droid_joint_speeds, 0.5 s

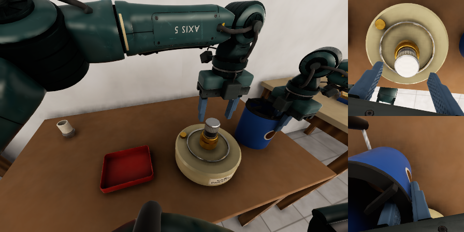R joints 115 81 -105 111 -83 96 -66, 385 -402 133, 2 1 -100, -99 -10 -2, 16. L joints 116 -16 -94 65 -62 91 -99, 379 -169 211, 0 1 -100, 0 -100 -1, 69. Torso joints 260. Base. Head -9 39. Camera 114 -13 439, 77 -12 -63, -15 -99 0

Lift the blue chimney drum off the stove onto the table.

[-0.05, 0.01, -0.02, 0.03, -0.06, -0.06, 0.01, 1.00, 0.00, 0.00, 0.00, -0.01, 0.00, 0.00, 0.00, 0.36, 0.000, 0.000, 0.000, 0.000, 0.00, 0.00]
